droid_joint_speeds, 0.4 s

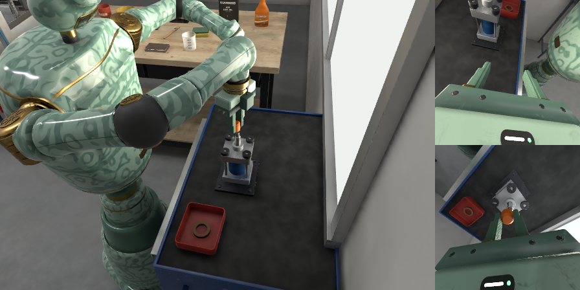R joints 114 10 -101 84 -101 104 66, 451 0 219, -1 -1 -100, 44 90 -1, 25. L joints 69 80 -73 119 146 -69 134, 363 226 152, -1 -77 -64, -100 0 1, 70. Torso joints 417. Base. Camera 575 -636 795, -19 68 -71, 97 22 -5

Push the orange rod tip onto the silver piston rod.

[-0.03, -0.03, -0.01, -0.05, -0.01, -0.02, -0.01, 0.87, 0.00, 0.00, 0.00, 0.00, 0.00, 0.00, 0.00, 0.36, 0.000, 0.000, 0.000, 0.000]
